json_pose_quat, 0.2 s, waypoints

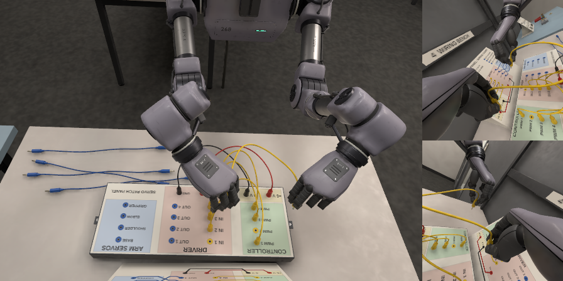R 704 -79 254, 13 20 -97, 59 77 24, 4, tips 15 36 124, 21 56 126, 5 55 125, -11 49 122, -29 50 109. L 704 87 253, 14 -20 -97, -61 75 -24, 3, tips 15 -37 124, 21 -59 126, 5 -53 124, -12 -43 56, -28 -40 51. Base. Camera 997 -132 839, -61 3 -79, -1 100 4
{"right": {"position": [0.704, -0.079, 0.254], "rotation": [0.031, 0.320, 0.940, 0.117], "gripper": 0.004, "thumb": [0.015, 0.036, 0.124], "index": [0.021, 0.056, 0.126], "middle": [0.005, 0.055, 0.125], "ring": [-0.011, 0.049, 0.122], "little": [-0.029, 0.050, 0.109]}, "left": {"position": [0.704, 0.087, 0.253], "rotation": [0.031, -0.330, 0.936, -0.119], "gripper": 0.003, "thumb": [0.015, -0.037, 0.124], "index": [0.021, -0.059, 0.126], "middle": [0.005, -0.053, 0.124], "ring": [-0.012, -0.043, 0.056], "little": [-0.028, -0.040, 0.051]}, "base": [0.000, 0.000, 0.000]}

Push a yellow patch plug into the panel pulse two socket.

{"right": {"position": [0.711, -0.080, 0.256], "rotation": [0.015, 0.335, 0.935, 0.116], "gripper": 0.000, "thumb": [0.019, 0.060, 0.114], "index": [0.019, 0.037, 0.118], "middle": [0.005, 0.051, 0.123]}, "left": {"position": [0.706, 0.079, 0.254], "rotation": [0.025, -0.318, 0.940, -0.118], "gripper": 0.000, "thumb": [0.017, -0.054, 0.118], "index": [0.020, -0.046, 0.121], "middle": [0.005, -0.050, 0.123], "little": [-0.027, -0.040, 0.051]}}
